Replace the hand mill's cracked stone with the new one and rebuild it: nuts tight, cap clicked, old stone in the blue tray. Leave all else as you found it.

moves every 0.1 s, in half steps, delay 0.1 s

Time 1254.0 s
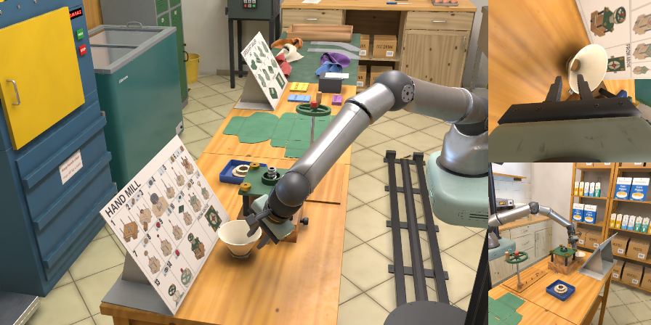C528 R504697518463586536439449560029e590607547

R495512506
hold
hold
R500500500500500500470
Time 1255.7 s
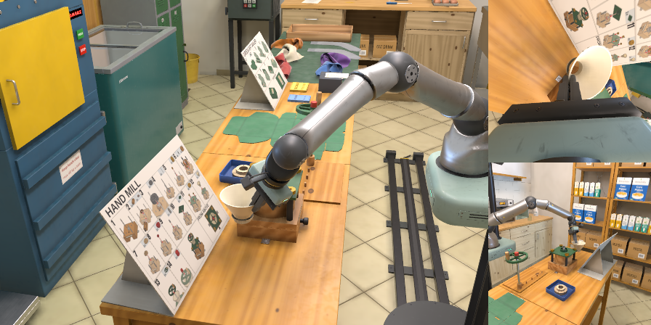C528 R505671524466586539444449565001e593596553

R528414559502538500500
R532426574502546500500
R537442582500554500500
R537460588500556500500
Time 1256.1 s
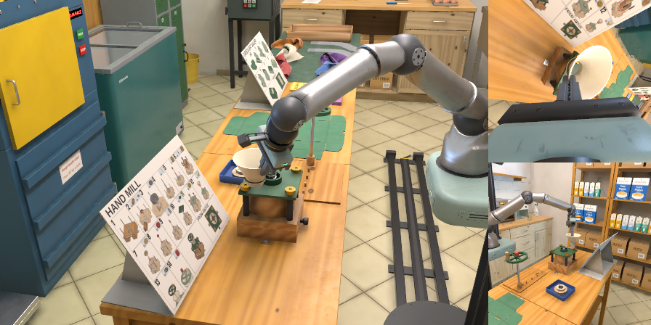C528 R512653537479586547467449579001e598587557

R532482578502548500500
R524504559502536500500
R514526534502522500500
R506538517500510498500
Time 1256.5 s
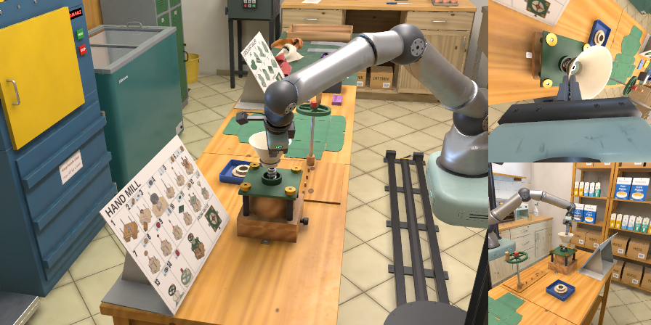C528 R518651553495586551494448585001e599582563

R502538504
R500530500
R500518500
hold
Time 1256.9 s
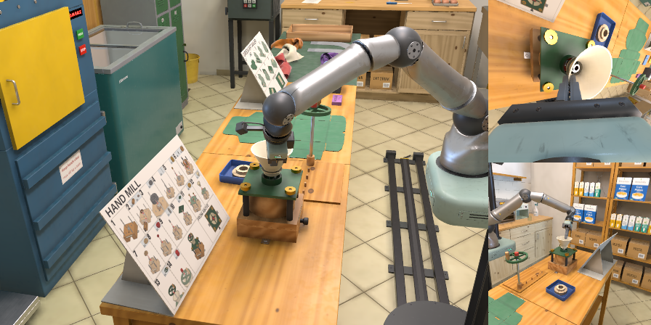C528 R518659554497586551495449586001e598584563

hold
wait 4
R500502502498500502500
R500508502
R500512502498500500500
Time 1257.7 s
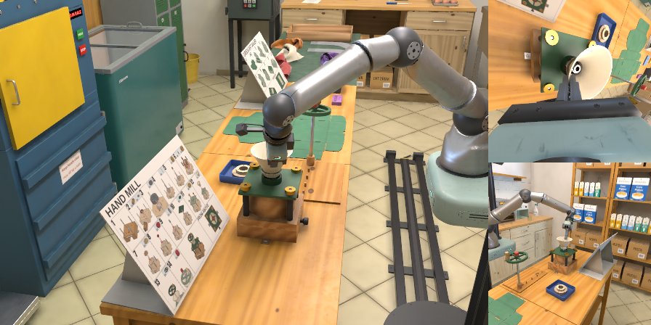C528 R518659554497586551496449586001e598583564

R500514500
R500516500
R500516500
R500510500
